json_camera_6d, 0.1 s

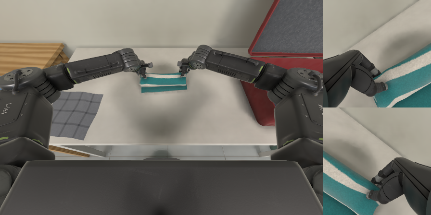R 111 -196 641, -17 49 86, -6 -87 48, 8, tips 13 17 105, 21 37 104, 2 39 106, -11 39 103, -23 40 92. L -93 -185 635, 17 47 87, 6 87 -49, 9, tips 14 -19 105, 16 -41 105, 5 -40 107, -11 -40 103, -24 -40 92. Base. Head 0 60. Camera 1285, 0 -50 -87
{"right": {"position": [0.111, -0.196, 0.641], "rotation": [-0.984, -0.030, -0.175, -0.060, -0.873, 0.485], "gripper": 0.008, "thumb": [0.013, 0.017, 0.105], "index": [0.021, 0.037, 0.104], "middle": [0.002, 0.039, 0.106], "ring": [-0.011, 0.039, 0.103], "little": [-0.023, 0.040, 0.092]}, "left": {"position": [-0.093, -0.185, 0.635], "rotation": [0.984, -0.134, -0.119, 0.060, 0.872, -0.486], "gripper": 0.009, "thumb": [0.014, -0.019, 0.105], "index": [0.016, -0.041, 0.105], "middle": [0.005, -0.040, 0.107], "ring": [-0.011, -0.040, 0.103], "little": [-0.024, -0.040, 0.092]}, "base": [0.000, 0.000, 0.000], "head": [0.002, 1.048]}

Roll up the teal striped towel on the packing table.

{"right": {"position": [0.112, -0.180, 0.626], "rotation": [-0.981, -0.010, -0.193, -0.058, -0.938, 0.343], "gripper": 0.000, "thumb": [0.015, 0.044, 0.098], "index": [0.016, 0.030, 0.100], "middle": [0.004, 0.032, 0.102], "ring": [-0.010, 0.039, 0.102], "little": [-0.023, 0.040, 0.092]}, "left": {"position": [-0.091, -0.169, 0.620], "rotation": [0.985, -0.112, -0.134, 0.059, 0.937, -0.344], "gripper": 0.000, "thumb": [0.015, -0.042, 0.098], "index": [0.016, -0.029, 0.100], "middle": [0.004, -0.033, 0.102], "ring": [-0.010, -0.039, 0.102], "little": [-0.024, -0.040, 0.092]}, "base": [0.000, 0.000, 0.000], "head": [0.000, 1.048]}
